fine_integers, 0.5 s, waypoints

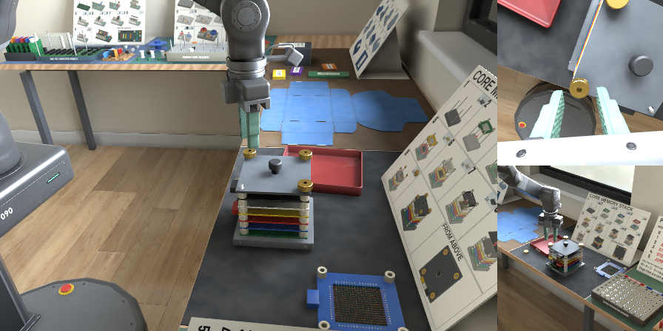R 591 135 909, 0 0 -100, 56 -83 0, 35. Base. Camera 789 -516 1241, -26 83 -50, 96 27 -4
59063,13544,90858,30037,9164,-45,3534,0,0,0

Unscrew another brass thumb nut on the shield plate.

59054,13724,87889,29992,9184,-51,3534,1,-1,-2
